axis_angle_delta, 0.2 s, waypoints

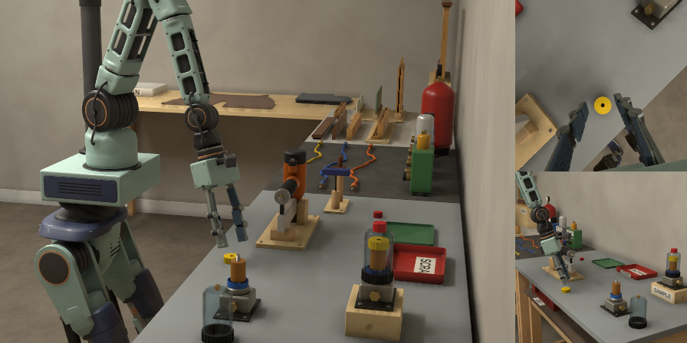R 396 -165 64, 30 -16 -94, -48 -88 0, 53. Camera 877 -1858 636, -23 94 -23, 97 24 1

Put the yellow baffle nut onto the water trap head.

position: 0.0 0.0 0.0; rotation: 0.50 -0.68 -0.54 0.4
